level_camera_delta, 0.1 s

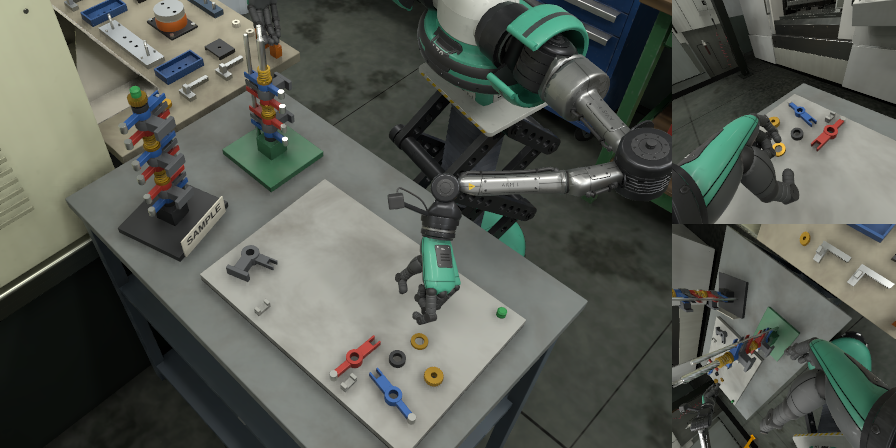R -140 832 1261, 51 17 -84, -42 90 -8, 96, tips 15 -12 123, 21 106 124, 4 106 125, -13 107 122, -28 104 102. L 117 1002 629, -44 88 -17, -34 2 94, 27, tips 16 -18 107, 16 -76 107, 6 -43 74, -10 -40 66, -22 -39 60. Base. Camera 1079, -1 77 63, 100 1 0

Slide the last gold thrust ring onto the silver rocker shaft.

R500500500t500500500r500500500l500500500 L516512474500488500499t500500500m500500500r500500500l500500500 B500500500
